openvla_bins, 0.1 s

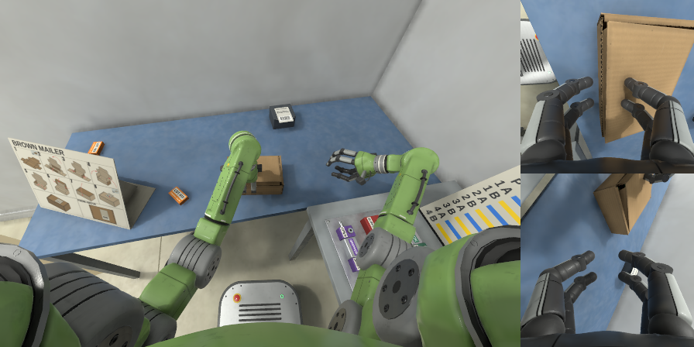R 280 -29 747, -64 0 77, -53 -72 -44, 33, tips 19 -25 146, 18 24 147, -18 25 146, -18 -25 147. L -43 31 774, 0 41 91, -1 -91 41, 44, tips 19 32 146, 18 -28 146, -18 -29 146, -18 30 146. Base. Head -2 56. Camera 767, 0 -56 -83

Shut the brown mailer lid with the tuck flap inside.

128 128 128 128 128 128 67 128 128 128 128 128 128 128 128 128 128 128 128 129 131 130 128 128 128 119 128 128 128 128 128 128 128 128 128 128 129 129 128 128 128 128 128
